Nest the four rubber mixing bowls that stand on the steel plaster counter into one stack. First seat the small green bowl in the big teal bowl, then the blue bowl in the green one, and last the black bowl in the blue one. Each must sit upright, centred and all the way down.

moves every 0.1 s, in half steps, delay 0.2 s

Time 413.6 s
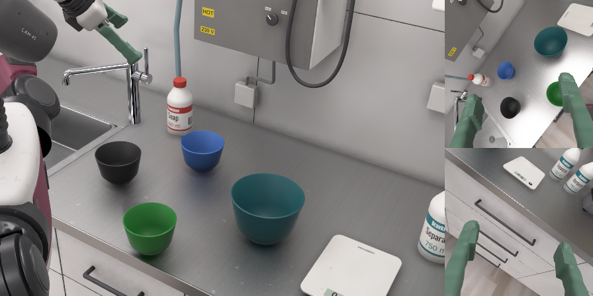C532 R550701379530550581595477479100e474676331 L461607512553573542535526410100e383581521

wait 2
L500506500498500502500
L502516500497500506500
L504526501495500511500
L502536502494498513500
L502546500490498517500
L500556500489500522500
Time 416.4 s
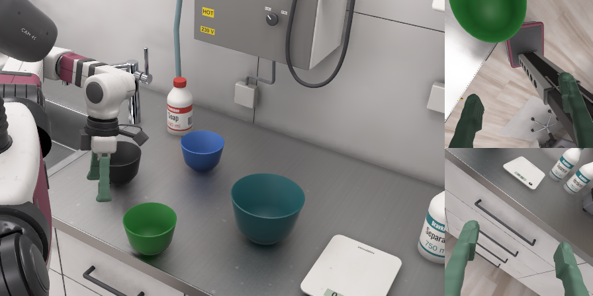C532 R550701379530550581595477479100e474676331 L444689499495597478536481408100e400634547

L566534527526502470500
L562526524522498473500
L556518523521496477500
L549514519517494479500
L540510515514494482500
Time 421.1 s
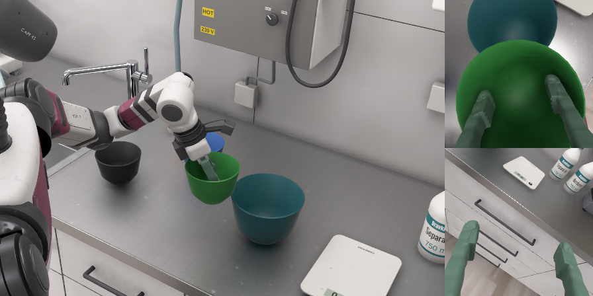C532 R550701379530550581595477479100e474676331 L507689517539592510528498404069e438670531

L596506521504500497500
L579514517
L554516513503500495500
L527510508
hold
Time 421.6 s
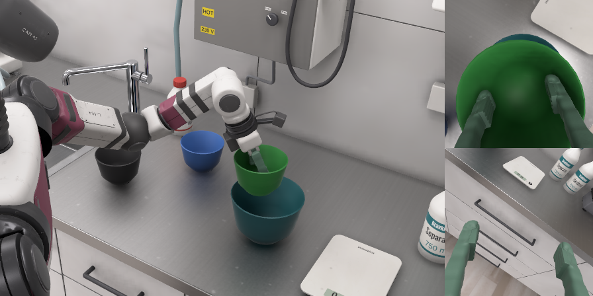C532 R551702379530550581595477479100e474676331 L533688523539592509526499404069e458665523

hold
hold
hold
hold
L500522500500500502500
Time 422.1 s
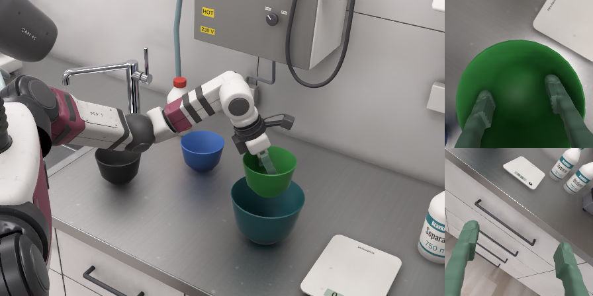C532 R550701379530550581595477479100e474676331 L536690524541591510526499404069e460665522

L500546500501500504500
L502568500
L502580500500502502500
L500582500
L500576498
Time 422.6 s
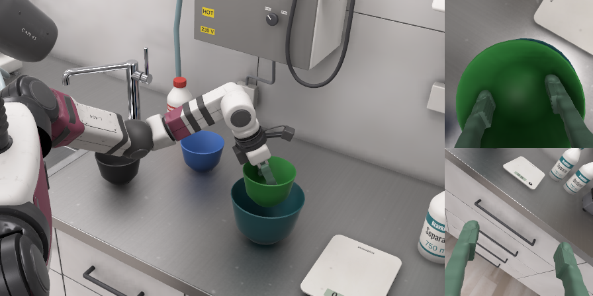C532 R550702379530550581595477479100e474676331 L537699524539591511526500404069e459668519

L498562498500500500500
L498548500
L500536498
L500526498
L498512500
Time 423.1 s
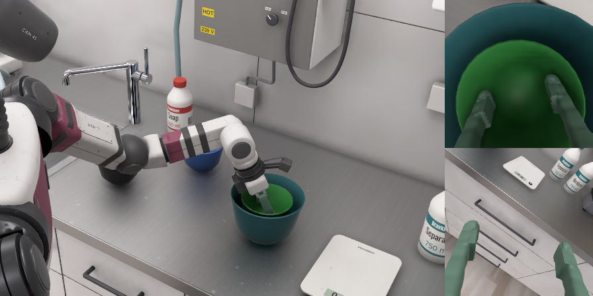C532 R550702379530550581595477479100e474676331 L537719524538592510526500403069e456675515

L498504500
hold
hold
L498504500498500502490
L498504500498500502490
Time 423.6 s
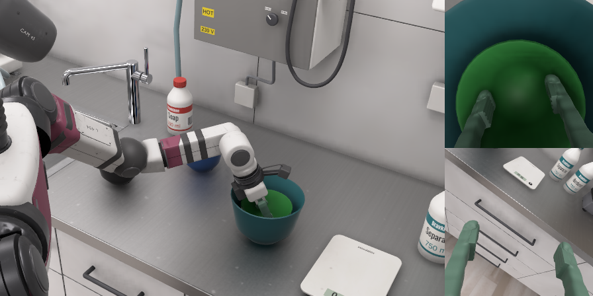C532 R550701379530550581595477479100e474676331 L537722524539592511525501403069e456676514

L498504500498500500490
hold
L500502502500500500493
hold
L500494500
L500470500500498500500
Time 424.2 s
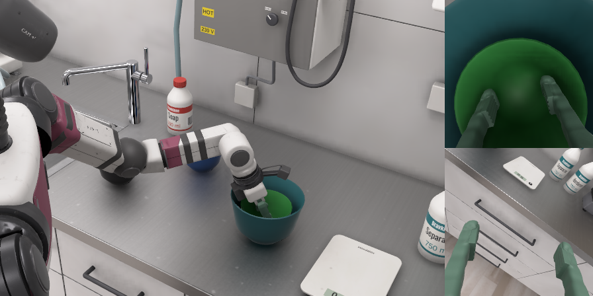C532 R550702379530550581595477479100e474676331 L537722524538592510525500403057e455676514

L502442500498494498500
L502418500497490496500
L498404502499490496500
L489408522500488498500
L475422542500486498500
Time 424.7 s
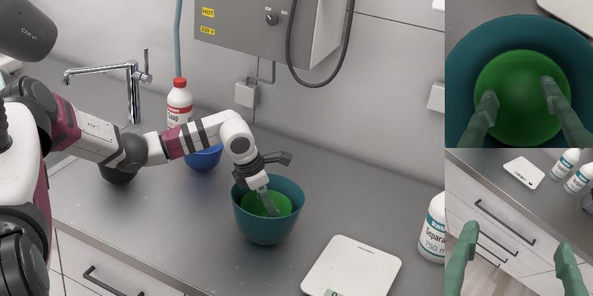C532 R550702379530550581595477479100e474676331 L537711524540591511529499404057e456673517

L461456566500484500500
L451488583502482502500
L446506592502482502500
L446510592500482502500
L446512590500482502500
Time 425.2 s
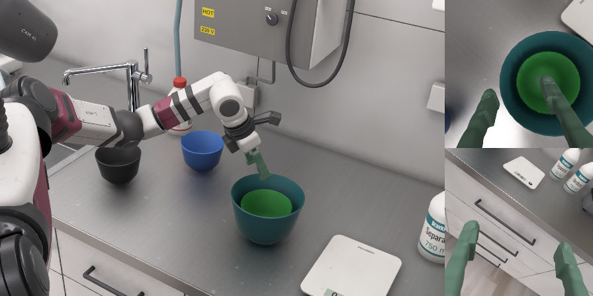C532 R550702379530550581595477479100e474676331 L529695537538591517543499410057e451665528

L446514588502482500500
L446518588502482500500
L448520588500482500500
L448520588502482500500
L448522588502484500500
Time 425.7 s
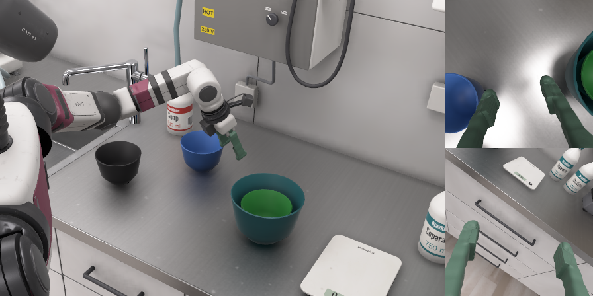C532 R550702379530550581595477479100e474676331 L514698562534591524558500418057e437660538

L447522586502484498500
L451520583503484495500
L459518568506486497500
L468512549504490497500
L483506525502494500500
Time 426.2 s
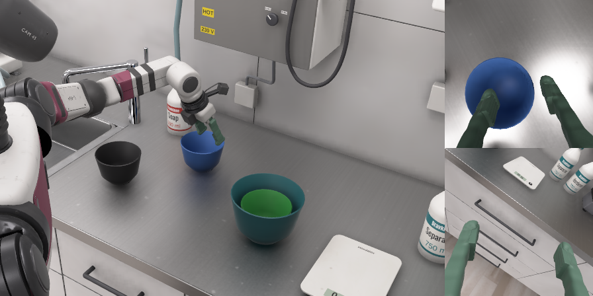C532 R550702379530550581595477479100e474676331 L501704584532590529569499427057e429655542

L497502506502498500500
hold
hold
hold
hold
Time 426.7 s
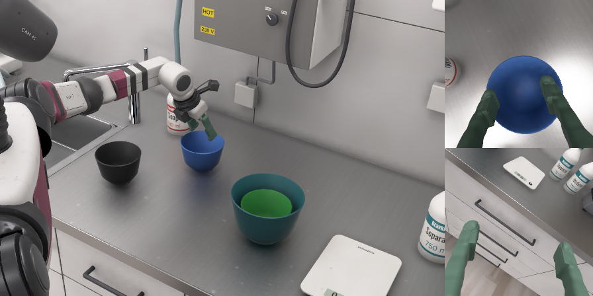C532 R550702379530550581595477479100e474676331 L495706594531589533573500432057e428654543

L500520500500498500500
L500542500500496500500
L500556500500494500500
L500560502500494500500
L500550502
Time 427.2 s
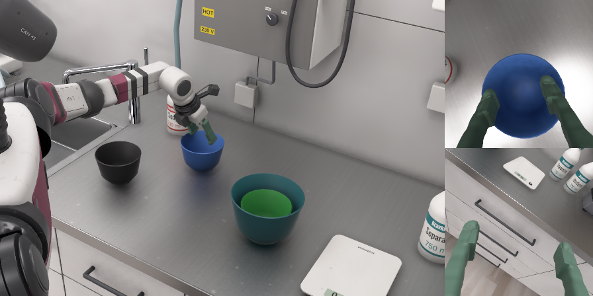C532 R550701379530550581595477479100e474676331 L495711593531589534574500433057e429656542

L500536500502498500515
L500518498
L498504498500500500500
hold
hold
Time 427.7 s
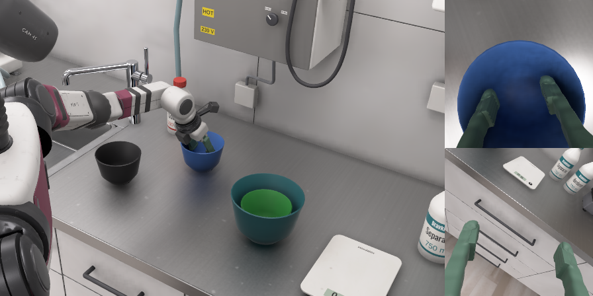C532 R550702379530550581595477479100e474676331 L495722594529589535576500436057e432661539

hold
hold
hold
hold
hold
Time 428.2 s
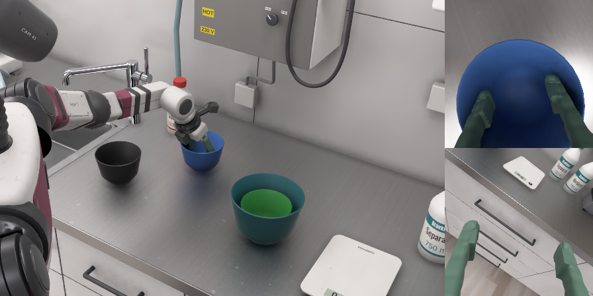C532 R550702379530550581595477479100e474676331 L495722594529589535576500435070e432661539

L503472495500504500500
L510446484500506500500
L523436461500510500500
L536438437498514500500
L542442426498514500500
L546444423500514500500
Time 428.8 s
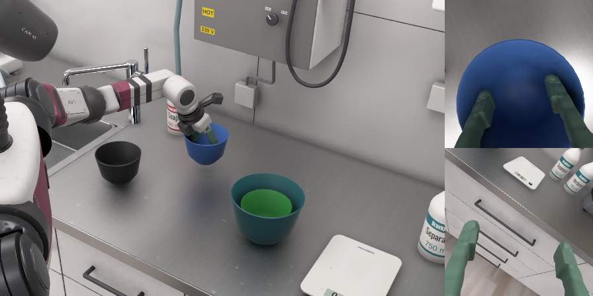C532 R550701379530550581595477479100e474676331 L499712588531589533572500431070e429659541

L550446420500516500500
L548448421500516500500
L547448419500516500500
L549452419498516502500
L551456416498516502500
